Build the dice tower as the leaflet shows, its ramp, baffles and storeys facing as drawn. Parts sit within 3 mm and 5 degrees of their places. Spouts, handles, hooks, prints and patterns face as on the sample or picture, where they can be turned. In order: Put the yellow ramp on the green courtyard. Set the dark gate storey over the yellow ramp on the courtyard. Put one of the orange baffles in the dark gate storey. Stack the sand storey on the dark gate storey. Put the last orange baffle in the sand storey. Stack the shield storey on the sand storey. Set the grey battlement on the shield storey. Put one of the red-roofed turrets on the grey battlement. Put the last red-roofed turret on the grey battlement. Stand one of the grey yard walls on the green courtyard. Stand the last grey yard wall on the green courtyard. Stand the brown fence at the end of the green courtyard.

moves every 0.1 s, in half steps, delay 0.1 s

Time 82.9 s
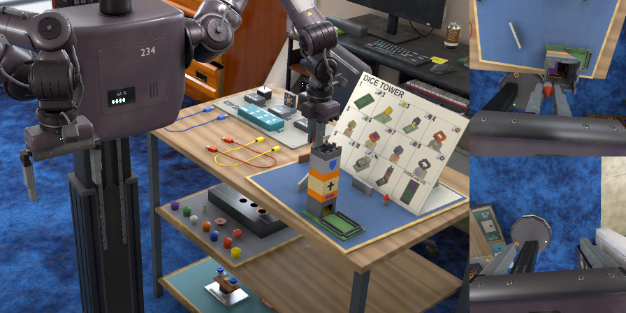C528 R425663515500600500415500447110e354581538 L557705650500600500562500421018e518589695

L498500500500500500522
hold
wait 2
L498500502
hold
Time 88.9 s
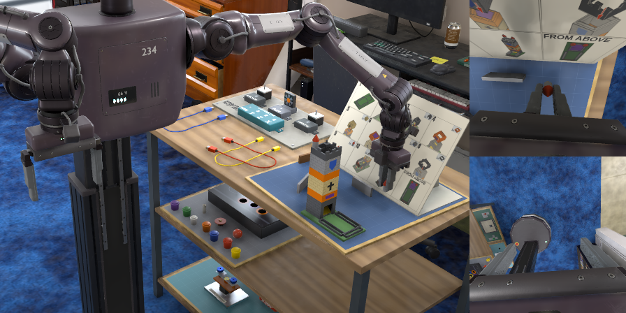C528 R425663515500600500415500447110e353581538 L611746663500600500553500415017e551632678

L452410493
L448412493498496502500e464418519
L444414493498496502500
L440416493500496502500
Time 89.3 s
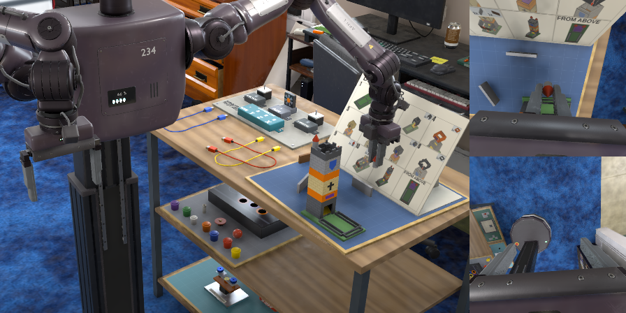C528 R425663515500600500415500447110e354581538 L600723662500600500556500417017e544609683

L436420491
L434422491500496500500
L430428491
L426434488500496502500
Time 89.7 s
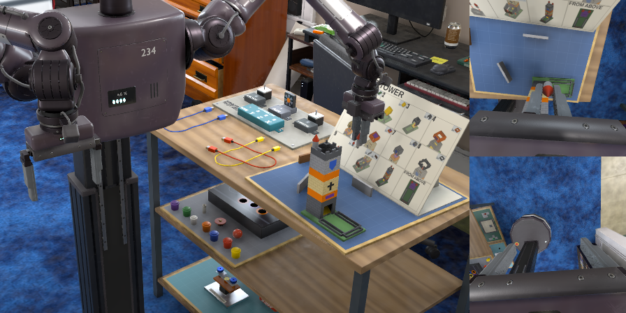C528 R425663515500600500415500447110e354581538 L586706660501600500559500419017e532593687

L424452488
L426476490498498500500
L436500493498498500500
L454514493500498500500
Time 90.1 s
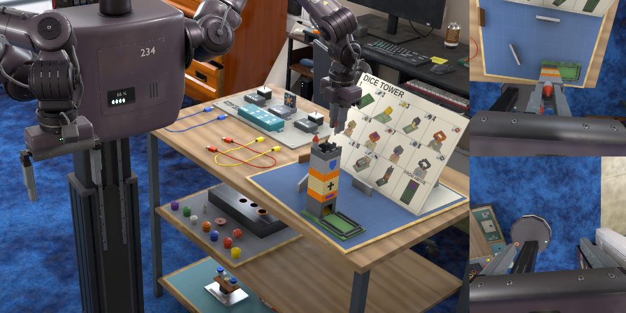C528 R425663515500600500415500447110e354581538 L572697658500600500560500420017e518585691

L472516495
hold
L498500500500500502500
L498498502
